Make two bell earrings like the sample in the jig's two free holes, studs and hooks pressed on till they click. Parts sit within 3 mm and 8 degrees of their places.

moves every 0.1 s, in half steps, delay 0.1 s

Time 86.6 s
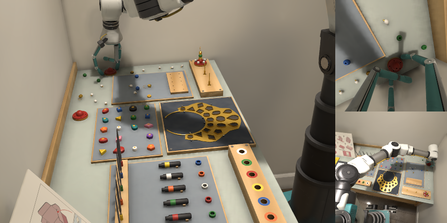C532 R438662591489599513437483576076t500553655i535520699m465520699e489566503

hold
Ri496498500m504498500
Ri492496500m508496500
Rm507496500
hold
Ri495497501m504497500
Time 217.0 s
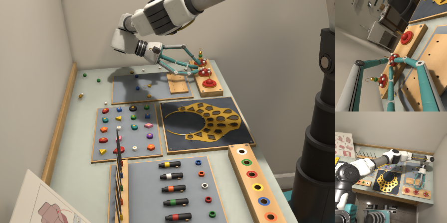C532 R523652573593537497463593501021t500483700i515508700m485508699e497579505

R515506495
R510504497
hold
Ri500502500
Rm500501500
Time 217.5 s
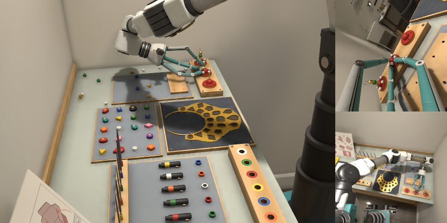C532 R525654573593538497463593501021t500483700i515507699m485508699e497580505

Ri499503500
hold
Rm499502501
Ri496501501m503500501
Ri496503501
Ri496503501m504501501
Ri496502501m504502501
Ri496502500m504501500
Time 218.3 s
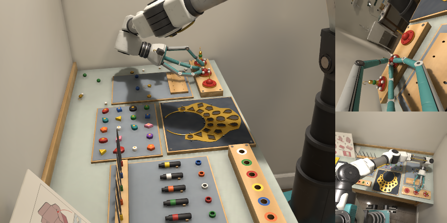C532 R525654573593537497463593501016t500483700i512506700m489507700e497580505

Ri495501500m505500500
hold
hold
hold
Rm502499499
Rm502498499
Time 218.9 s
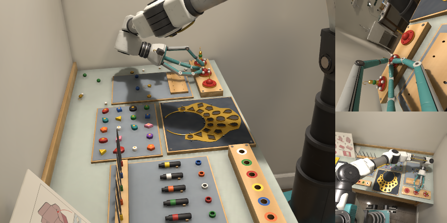C532 R525654573593538497462593501014t500483700i510505701m490506701e497580505

hold
hold
R503492497m504499499
R502486496m505500498
R502482496m506500498
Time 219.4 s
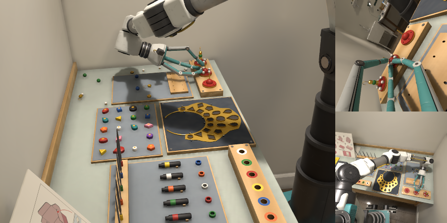C532 R525653573593538497462593501014t500483700i510506701m490505701e496579504

R501482498i497500499m507501498
R503486499m506500498
Ri496499499
hold
Ri496499499m505498498
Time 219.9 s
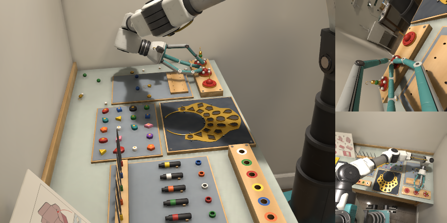C532 R525651573593538497462593501014t500483700i511507701m492505700e495578503

hold
hold
R503498497
R503502497
R505506498
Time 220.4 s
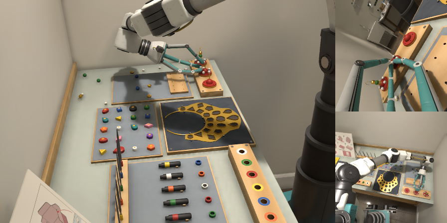C532 R525651573593538497462593501013t500483700i511507701m493504699e495578503

R505508498
R504508500
R503506499
R503504499
R505502498
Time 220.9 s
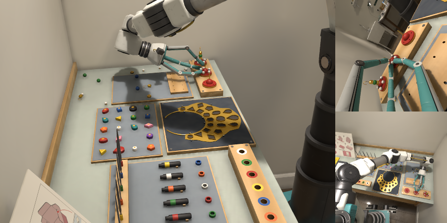C532 R525653573593537497463593501013t500483700i512507701m493504699e497579505

hold
R505500498m500501501
hold
Rm500501501
Rm503501499
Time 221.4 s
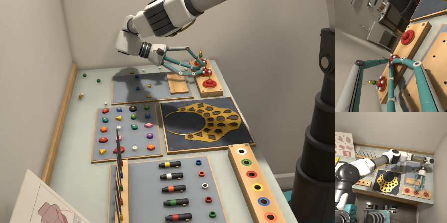C532 R525654573593537497463593501013t500483700i510504701m490505701e497580505

Rm504501499
Rm505501499
Rm506501498
R502498496
hold
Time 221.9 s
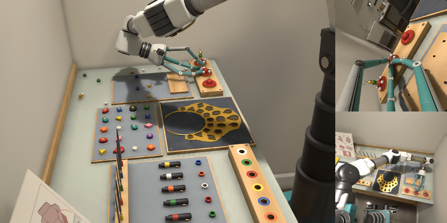C532 R525654573593537497463593501013t500483700i510504701m491505700e497580505

hold
hold
Ri498501500m503500499
Ri499500500m501500500
R501496498t500499500i501500500m499500500
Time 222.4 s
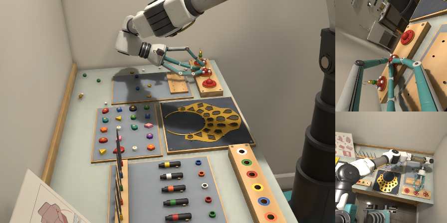C532 R525654573593538497462593501013t500483700i511504701m491504700e497580505

R501494498t500498500i501501500m499501500
R498490499t500497500i502502500m498502500
R494486498t500497500i502502500m498502500
R486484498i503503499m496503500
R477486497t500501500i504503499m496503500
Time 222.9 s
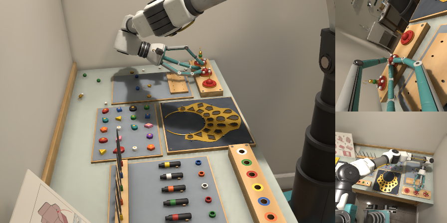C532 R523653573593538497462593501022t500479700i514507700m487507700e497579505

R481488499t500503500i502502499
Rt500503500
hold
Ri499501500
hold
hold
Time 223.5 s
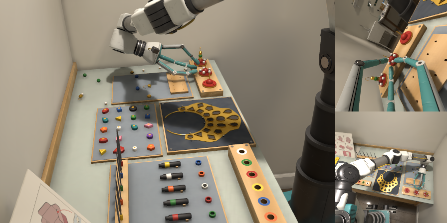C532 R521652573593538497462593501022t500482700i515509700m485509700e497578507

Rt500520495i504502500m496502500
Rt500524491
Rt500524490
Rt500523488
Rt500522487
Rt500521485
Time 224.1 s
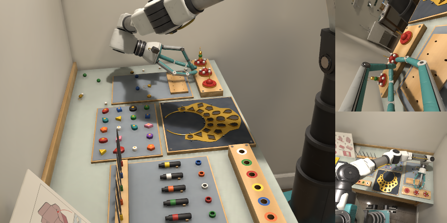C532 R521652573593538497462593501030t500520685i519511700m481511700e497578507

Rt500519484
Rt500518483
Rt500516483
Rt500510489
Rt500508491
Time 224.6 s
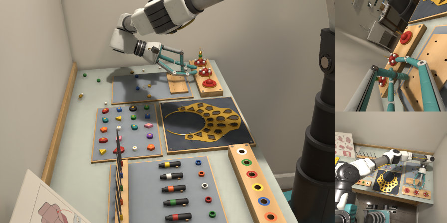C532 R521652573593537497463593501049t500549659i519511700m481511700e497578507

Rt500509489
R502500496500500500500t500510487
Rt500510488
R489498495497500501500
R470488494496500505500t500506494
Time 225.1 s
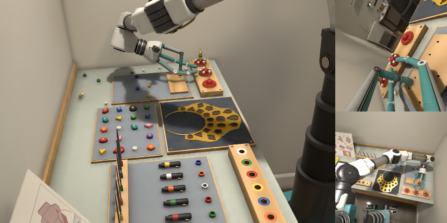C532 R521651573592538497462592501054t500556650i519511700m481511700e497578507

R444480490490500513500t500503498
R420474485482498523500t500498504
R405472478476496533500t500493508
R398476474472496543500
R399480472470496548500
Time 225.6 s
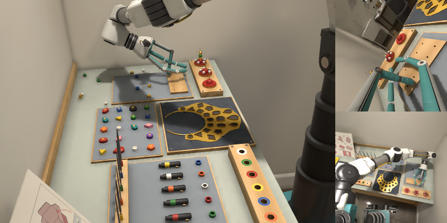C532 R507649571587550494450586491053t500554654i519511700m481511700e494570508

R403484473469494550500
R407486475468492552500e485462494
R411488474469490554500
R415488476468490556500
R417490475470488557500
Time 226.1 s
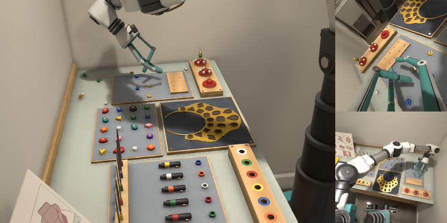C532 R485648565565574484425559472052t500553655i519511700m481511700e489562505

R418490477472488558500t500500499e491482490
R419492476474486558500e492492488
R421492476476486559500e496502490
R421494476475484561500e500508494
R420494478477484562500e503510497
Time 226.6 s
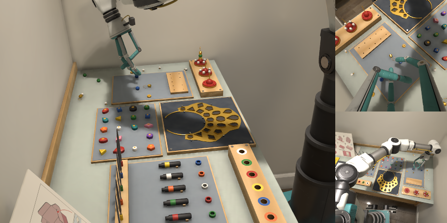C532 R465648560533590472412519456052t500553654i519511700m481511700e487559502

R420496478479484561500e503506503
R420496478481484562500e505508504
R417496475484486560500e506516502
R415498476486486561500e509520506
R411498474488486560500e510520508
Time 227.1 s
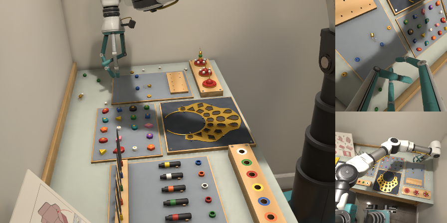C532 R444648554494591460421471446052t500553654i519511700m481511700e487561501

R407502473488486560500
R402504471492488557500
R406512472494490552500
R411520474494492545500
R433530479497494533500
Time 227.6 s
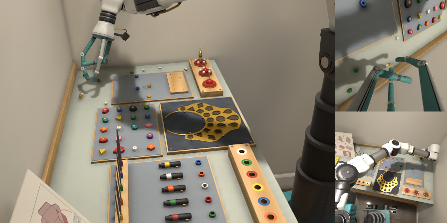C532 R422649549465581453443442442052t500553654i519511700m481511700e489564504

R460538486497496523500
R486536492
hold
hold
R503500497
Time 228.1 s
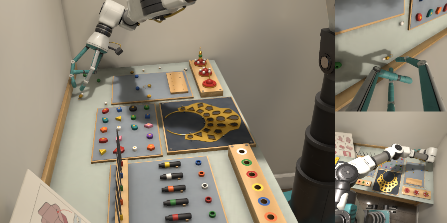C532 R416655547459577451450436442052t500553654i519511700m481511700e493568508

hold
hold
R505506498
R504514495
R504526495
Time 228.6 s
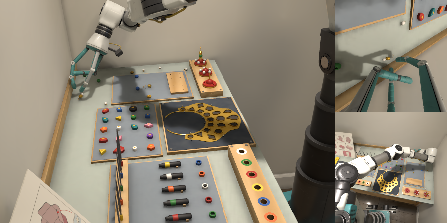C532 R416657547459577451450436442052t500553654i519511700m481511700e494569509

R502530494
R504528495
R503522497
R504512495
hold
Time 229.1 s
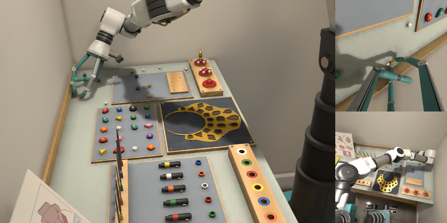C532 R416663547459577451450436442052t500553654i519511700m481511700e497572513

R506500496
hold
hold
hold
Ri497498501m504498501
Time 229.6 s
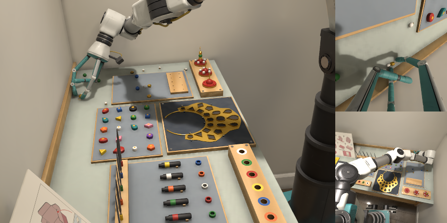C532 R416663547458577451450436442052t500553654i519511700m481511700e497572513

hold
Ri496498500m504498500
Ri495497499m505497499
Ri495497499m506496498
Ri496497500m505496499
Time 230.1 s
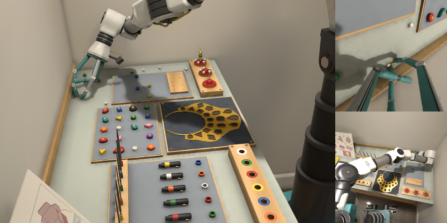C532 R416663547458577451450436442042t500553654i513508700m488507700e497572513

Ri496498500m505496499
R505496498i496497500
Ri495497499m504496499
Ri494496498
Ri493496497m504497499
